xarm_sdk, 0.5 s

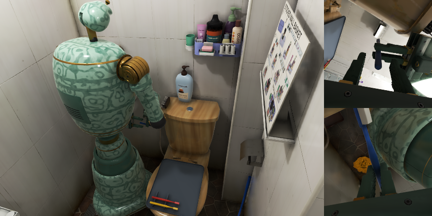R 272 -85 217, -28 12 -95, -95 -15 26, 11. L 263 -31 215, 16 -99 1, 26 5 96, 45. Base. Camera -608 -885 1228, 64 49 -60, 56 -83 -7
right.set_servo_cartesian([271.9, -85.2, 217.1, 164.9, 9.0, -83.5])
right.set_gripper_position(81)
left.set_servo_cartesian([262.7, -31.1, 214.8, 89.6, 15.4, 9.2])
left.set_gripper_position(346)
base.move(0.0, 0.0, 0.0)

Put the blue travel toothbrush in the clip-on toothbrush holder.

right.set_servo_cartesian([275.0, -145.0, 284.4, 164.6, 0.1, -80.7])
right.set_gripper_position(3)
left.set_servo_cartesian([262.6, -31.3, 214.8, 89.6, 15.4, 9.2])
